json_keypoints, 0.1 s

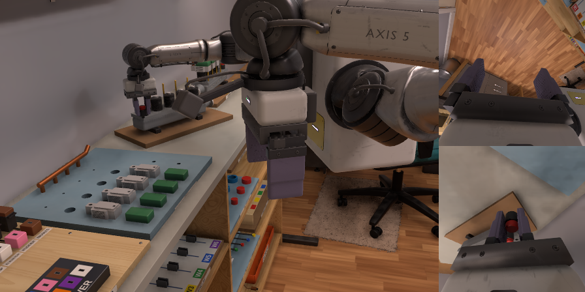R 451 -533 1034, 0 0 -100, 98 18 0, 22. L 283 440 1239, 0 0 -100, 0 -100 0, 94. Base. Camera 417 943 1476, -13 -92 -37, -99 16 -5
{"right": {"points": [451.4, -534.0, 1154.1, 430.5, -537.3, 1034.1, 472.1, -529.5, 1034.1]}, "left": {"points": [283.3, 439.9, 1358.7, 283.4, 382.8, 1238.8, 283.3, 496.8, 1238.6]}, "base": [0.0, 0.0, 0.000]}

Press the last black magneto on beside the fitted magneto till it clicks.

{"right": {"points": [457.3, -584.6, 1171.1, 447.5, -586.5, 1051.1, 467.5, -582.7, 1051.1]}, "left": {"points": [283.3, 439.9, 1358.7, 283.4, 382.9, 1238.7, 283.3, 496.9, 1238.7]}}
